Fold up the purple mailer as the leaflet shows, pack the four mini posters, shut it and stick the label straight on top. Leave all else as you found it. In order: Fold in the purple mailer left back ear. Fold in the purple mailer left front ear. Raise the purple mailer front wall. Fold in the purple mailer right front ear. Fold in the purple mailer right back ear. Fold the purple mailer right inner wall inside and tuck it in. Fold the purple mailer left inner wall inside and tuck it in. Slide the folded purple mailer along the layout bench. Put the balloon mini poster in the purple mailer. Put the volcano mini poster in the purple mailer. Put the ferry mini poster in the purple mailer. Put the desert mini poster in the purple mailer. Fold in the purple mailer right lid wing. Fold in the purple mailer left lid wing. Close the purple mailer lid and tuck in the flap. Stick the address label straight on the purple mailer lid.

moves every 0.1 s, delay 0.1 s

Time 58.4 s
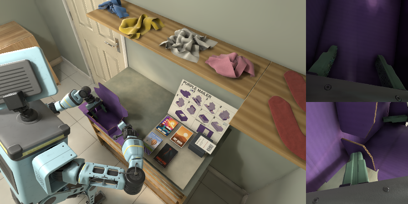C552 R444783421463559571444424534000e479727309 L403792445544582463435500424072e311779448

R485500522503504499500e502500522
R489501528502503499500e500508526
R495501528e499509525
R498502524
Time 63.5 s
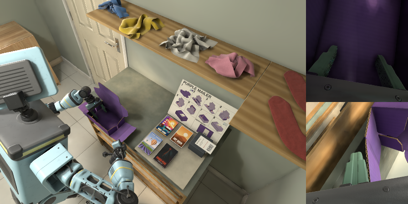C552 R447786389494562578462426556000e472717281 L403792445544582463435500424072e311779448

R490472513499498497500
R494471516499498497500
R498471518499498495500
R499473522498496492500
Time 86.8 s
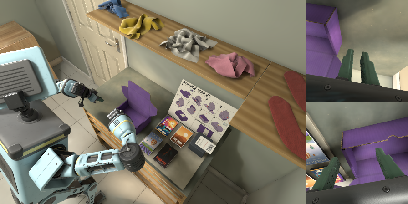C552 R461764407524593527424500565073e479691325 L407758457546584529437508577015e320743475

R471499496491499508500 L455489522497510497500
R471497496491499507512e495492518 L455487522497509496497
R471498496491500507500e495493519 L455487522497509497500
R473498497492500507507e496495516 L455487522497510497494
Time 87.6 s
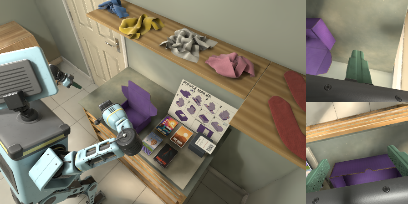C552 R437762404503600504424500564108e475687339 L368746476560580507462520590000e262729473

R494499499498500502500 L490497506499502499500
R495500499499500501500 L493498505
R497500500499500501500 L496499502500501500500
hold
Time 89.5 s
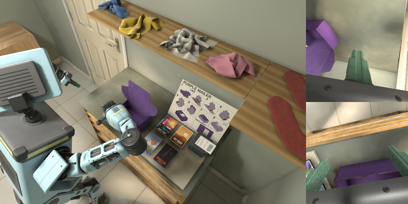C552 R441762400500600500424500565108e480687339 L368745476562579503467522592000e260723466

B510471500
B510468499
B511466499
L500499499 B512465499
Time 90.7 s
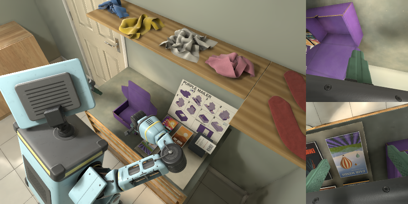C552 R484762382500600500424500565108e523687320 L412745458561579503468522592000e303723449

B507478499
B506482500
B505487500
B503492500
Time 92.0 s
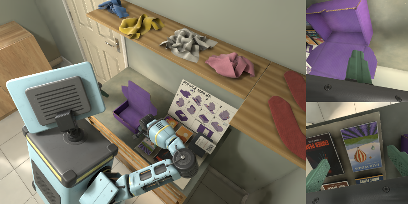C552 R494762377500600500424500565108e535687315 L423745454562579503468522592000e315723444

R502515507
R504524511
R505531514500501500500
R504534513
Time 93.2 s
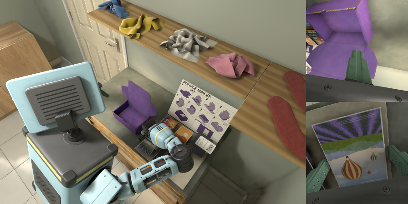C552 R497788385500600500425500566108e534701326 L423745454561579503468522592000e315723444

R500500500500500499483
hold
R500500500500500500500
hold
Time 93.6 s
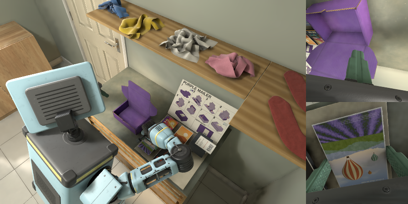C552 R497788385500600500425500566099e534701326 L423745454562579503468522592000e315723444

hold
R500500500500500500492
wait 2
R500495500500496500500
R500490500500492500500
R500483500500487500500
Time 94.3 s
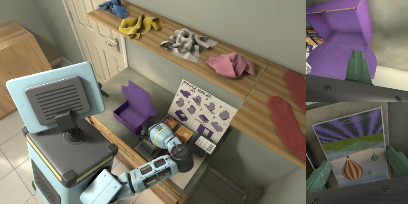C552 R497787385500600500422500563099e534701326 L423745454561579503468522592000e315723444

R500477500500483500500
R499474503500480500500
R497475506500477501500e497487501
R494479511500476501500e494488508
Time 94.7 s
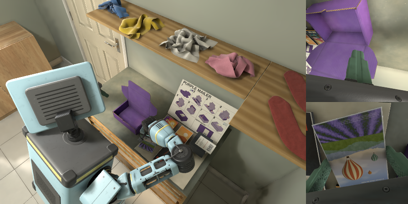C552 R497777386500600500408500539099e534697324 L423745453562579503468521592000e315723444

R492483516500476500500
R490486521500477500500
R487489524500477500500
R486492526500477500500
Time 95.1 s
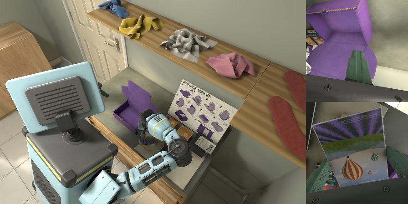C552 R493770394500600500400500504099e531693329 L423745454561579503468521592000e315723444

R486493526500476500500
R485494526500476500500e485500524
R484496526500477500500e484501524
R483498526500477500500e483503524
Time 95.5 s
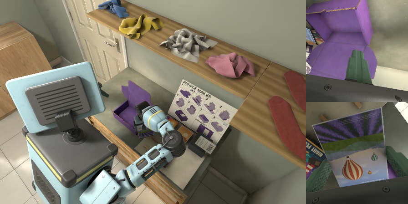C552 R486767405500600500405500467099e525694340 L423745454561579503468521592000e315723444

R483500526501477500500e482505524
R483500527501476500500e481505523
R482500527500477500500
R479501529500483500500
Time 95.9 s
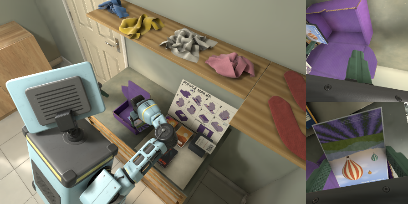C552 R478767417500600500423500436099e517696351 L423745454561579503468521592000e315723444

R476502532501489500500
R475508533501494500500
R477515530
R485524520e476516518
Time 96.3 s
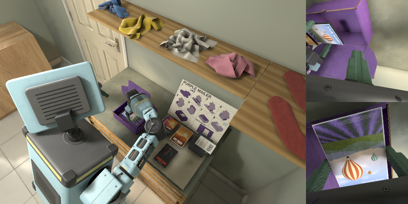C552 R468769431500600499434499425099e505701362 L422745454561579503468521592000e315723444

R495532510e487516509
R501534504
R502532502
R501527501
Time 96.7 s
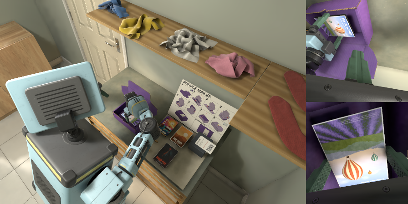C552 R466783435500600500434500425099e497708367 L423745453561579503468521592000e315723444

R501519500
R501515500
R500513500500500500510
R500508500500500500505
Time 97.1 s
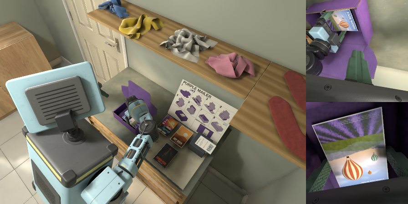C552 R466792435500600500434500425099e496715368 L422745454561579503468521592000e315723444

hold
hold
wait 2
R500490499500504500500
R500478499500508500500e503483500
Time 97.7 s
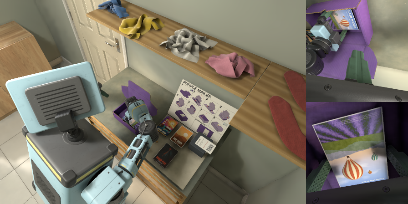C552 R466793435500600500434500425104e496716368 L422745454562579503468522592000e315723444

R499464499500513500500
R499455497500518500500
R502451493500521500500
R508455486499522500500e514470489
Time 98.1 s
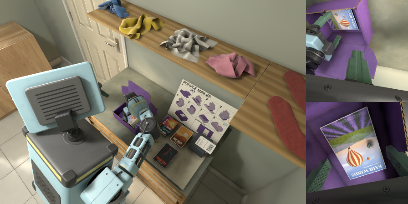C552 R466778435500600501420500440104e498707367 L422745454562579503468522592000e315723444

R519471474499521500500e525474480
R530486464500520500500e536480470
R534495458500520500500e539486464
R533497457499520500503e536489462
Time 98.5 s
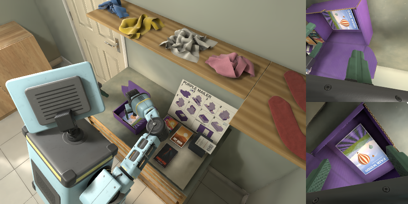C552 R473765424500600500405501468104e510695357 L422745454562579503468522592000e315723444

R531497457499520500500e533491460
R530499455499520500500e531492457
R530498455500520500500e527492456
R529500454500520501500e524493454
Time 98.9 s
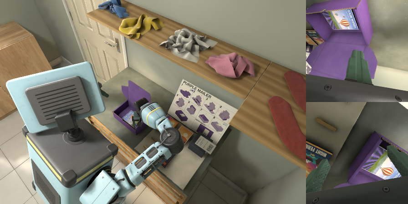C552 R487763405501600500400501499107e525690340 L422744454562579503468522592000e315723444

R529499454499520500500e522494451
R529499455499520500500
R529498456499520500500
R529498455499520500500
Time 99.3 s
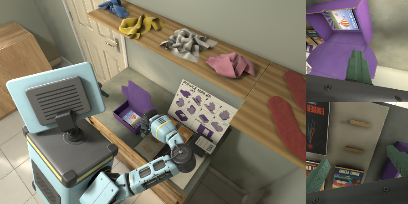C552 R500763385500600501405500530107e534688318 L422745454562579503468522592000e315723444

R528499456500519500500e508502447
R526499459500517500500
R520499469499513500500
R514500479499510500500
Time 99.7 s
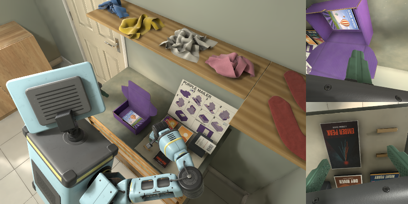C552 R513762365500600501417500556107e539690295 L423744453562579503468522592000e315723444

R509500487499506500500
R505499492500503500500
R502499496500502500500
R501500499
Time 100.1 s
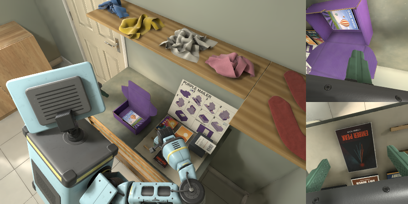C552 R517762358500600500424499565107e539692286 L423745454562579503468522592000e315723444

hold
hold
R502507502
R504515504
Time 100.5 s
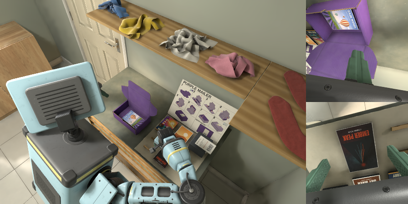C552 R517762358500600500424500565107e539692286 L423745454561579503468522592000e315723444

R506524508
R508531511e502508517
R508535510e502508517
R507534508e502512515
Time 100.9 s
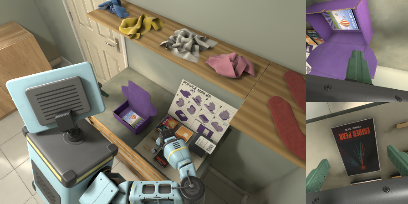C552 R520772361499600500424500565107e540695290 L423745453561579503468521592000e315723444

R504528504
R501521502
R500518500
R500514500
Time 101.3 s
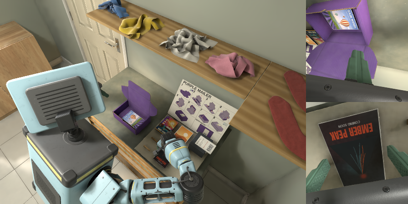C552 R522784364500600500424500565107e541700295 L423745454562579503468521592000e315723444

R500507500
hold
hold
R500500500500500499485
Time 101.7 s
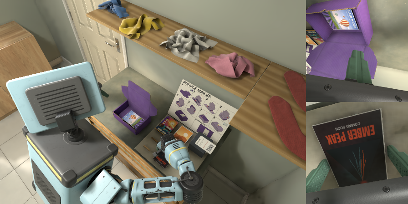C552 R522788364500600500424500565107e541702296 L423745454562579503468522592000e315723444

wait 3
R500500500500500500492
hold
hold
R500491500500497500500
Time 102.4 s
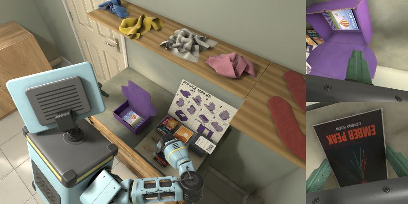C552 R522788364500600500424500565099e541702296 L422745454561579503468522592000e315723444

R500481501500492500500
R498470503500487500500
R493464507500482501500e497482502
R483471519500479501500e496482520
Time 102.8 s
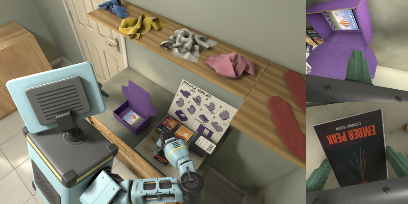C552 R521778365500600500415500553099e540699294 L423745453562579503468522592000e315723444

R474482531499478500500
R469490536499479500500
R466492538500479500500
R466494538501479500500e487495547
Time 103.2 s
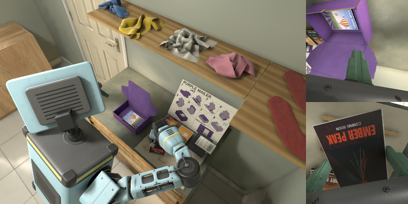C552 R509771378500600499403500523099e538693308 L423745454561579503468522592000e315723444

R466494538501479500500e484495546
R467493539501479500500e482497544
R468494538500479500500e480501543
R471495535500478500500e480503538
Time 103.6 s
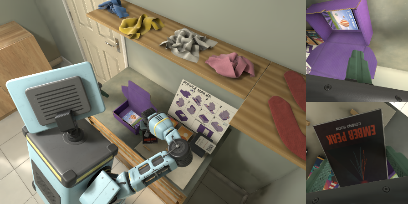C552 R494768395500600500401500489099e531692328 L423745454561579503468522592000e315723444

R475497532500478501500e481504532
R479498529501477501500e481504529
R482499527501477500500
R482500526500477500500
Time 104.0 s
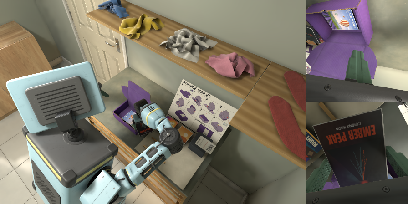C552 R484767409500600500410500456099e523693344 L423745454561579503468521592000e315723444

R482500527500477500500
R481500529501479500500
R478502530501483500500
R475504533501490500500e468507528
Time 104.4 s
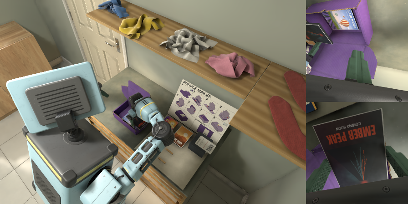C552 R475767421500600500429500429099e514697354 L423745454561579503468521592000e315723444

R473509534e464509528
R480519526
R491529515
R499533507
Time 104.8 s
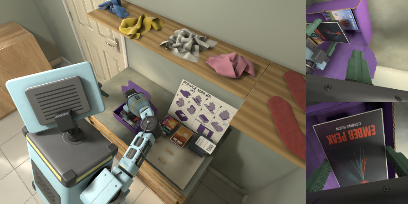C552 R465773434500600500434500425099e500702366 L422745454561579503468522592000e315723444

R502532503
R501527501
R500520500e497509502
R500515500
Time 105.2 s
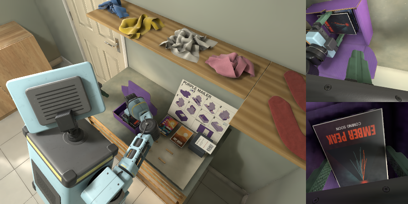C552 R466786435500600500434500425099e497711368 L423745454561579503468521592000e315723444

R501513500500500500510
R501508499500500500505
R500502500
hold
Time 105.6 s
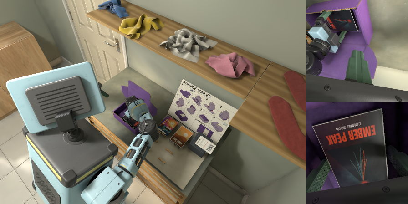C552 R466791435500600500434500425104e496714368 L423745454561579503468522592000e315723444

hold
hold
R500490500500504500500
R500479500500509500500
R500466499500514500500
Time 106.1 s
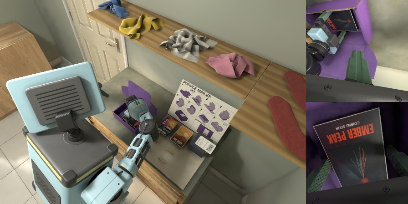C552 R466788435500600500430500428104e497713368 L423745454561579503468522592000e315723444

R499459497500517500500e504472497
R502456493500520500500
R507461486499522500500
R518474475499522500500
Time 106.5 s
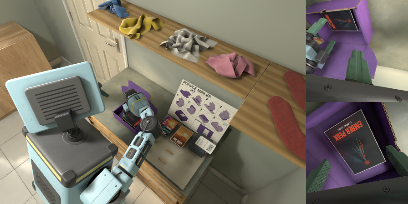C552 R467770433500600501413500450104e499702366 L422745454562579503468522592000e315723444

R528486467500521500500e534481472
R534494462500521500500e536484467
R534496463500521500503e533488466
R537496466499521500500e530491465
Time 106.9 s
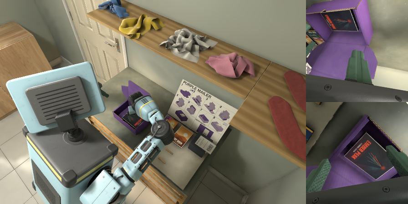C552 R479764418500600501402501481104e513693354 L423744453562579503468522592000e315723444

R540498468499521501500e528494464
R541497470500521500500e525494463
R542498470499521500500e523496462
R542497473499521500500e519496464
